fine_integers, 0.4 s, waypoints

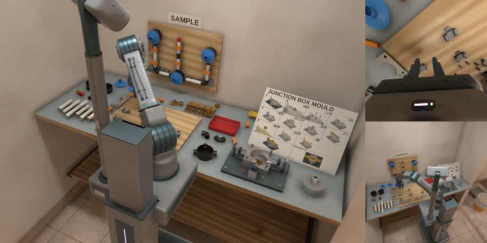R 485 375 954, -3 -8 -100, -48 -87 8, 32. Base. Camera -770 -467 1868, 74 33 -58, 43 -90 4
48474,37504,95376,29634,-7557,-172,3240,0,0,0

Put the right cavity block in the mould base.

50684,50062,92936,30510,-114,-7,3240,8,0,-2
